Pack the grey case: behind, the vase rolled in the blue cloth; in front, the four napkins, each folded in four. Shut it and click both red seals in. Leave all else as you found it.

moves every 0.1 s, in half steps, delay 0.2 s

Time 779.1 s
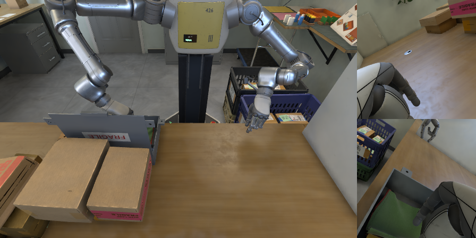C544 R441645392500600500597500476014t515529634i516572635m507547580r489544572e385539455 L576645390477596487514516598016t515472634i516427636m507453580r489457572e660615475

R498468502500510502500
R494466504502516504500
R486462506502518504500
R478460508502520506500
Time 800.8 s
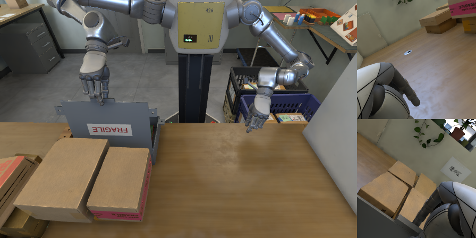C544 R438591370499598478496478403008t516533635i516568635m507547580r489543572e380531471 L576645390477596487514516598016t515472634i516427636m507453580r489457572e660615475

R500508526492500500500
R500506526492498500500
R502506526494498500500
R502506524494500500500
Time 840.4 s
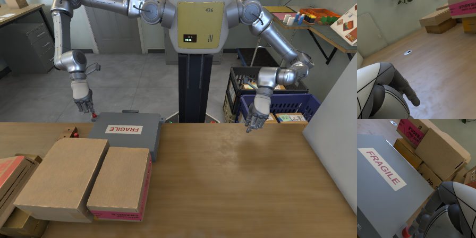C544 R398639410500600500525500403000t523548587i519552635m507547580r489543571e373538501 L576645390477596487514516598016t515472634i516427636m507453580r489457572e659615475

R500504502
R500504502
R502502502
Ri500499500
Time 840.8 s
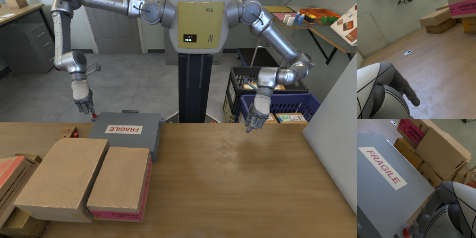C544 R398640410500600500525500403000t522548587i519551634m507547580r489543571e373539501 L576645390477596487514516598016t515472634i516427636m507453580r489457572e659615475

hold
Ri500501500
hold
R500500504
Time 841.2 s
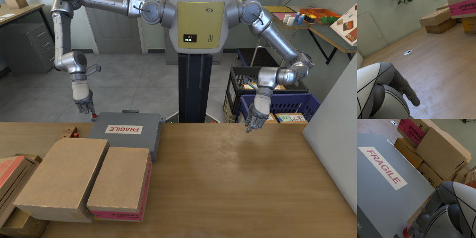C544 R398640410500600500525500403000t522547587i519550634m507547580r489543571e373539501 L576645390477596487514516598016t515472634i516427636m507453580r489457572e659615475

hold
R500502502i499503501
R500504502
hold
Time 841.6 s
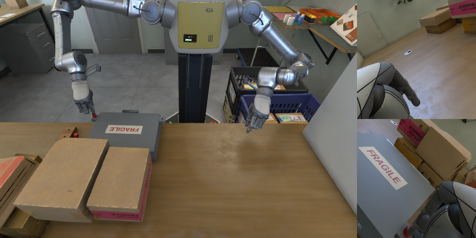C544 R398641410500600499525499403000t522547587i519549634m507547580r489543571e373539500 L576645390477596487514516598016t515472634i516427636m507453580r489457572e659615475

Ri499504501
hold
hold
R500506504i499505502
hold
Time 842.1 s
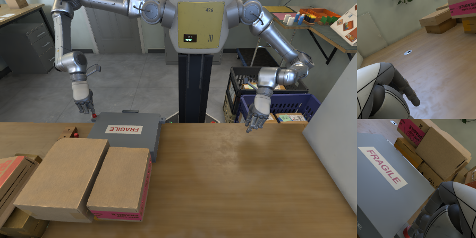C544 R398641410500600499525499403000t522547587i519549633m507547580r489543571e373539500 L576645390477596487514516598016t515472634i516427636m507453580r489457572e659615475

R500508504
R498510504i499506502
R498510504i499507502
Ri498508502
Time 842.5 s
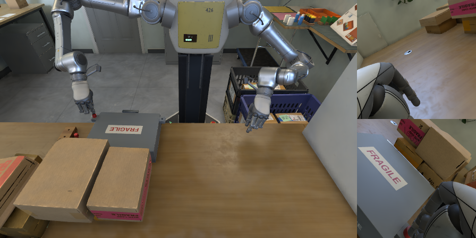C544 R398641410500600499525499403000t522547587i519549634m507547580r489543571e373539500 L576645390477596487514516598016t515472634i516427636m507453580r489457572e659615475

hold
hold
R498504504
R498500504
R500498502i498509503
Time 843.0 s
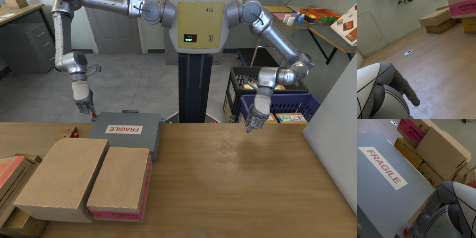C544 R398641410500600499525499403000t522547587i519549634m507547580r489543571e373539500 L576645390477596487514516598016t515472634i516427636m507453580r489457572e659615475

R500498502i498509503
R500496500
R500498498
R500498496i499502500
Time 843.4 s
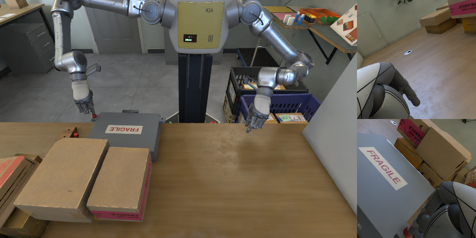C544 R398640410500600500525500403000t522547587i518555635m507547580r489543571e373539501 L576645390477596487514516598016t515472634i516427636m507453580r489457572e659615475

R500500498i500500499
R500502500i500497499
R500504502i500500501
R500508504
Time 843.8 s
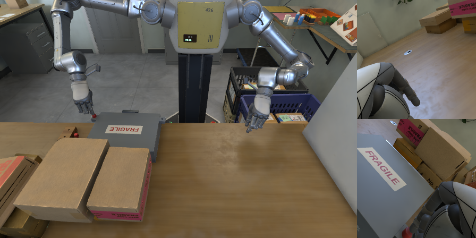C544 R398640409500600500525500403000t522547587i518556635m507547580r489543571e373539500 L576645390477596487514516598016t515472634i516427636m507453580r489457572e659615475

R500512504i500501501
R500514504
hold
Ri499501500
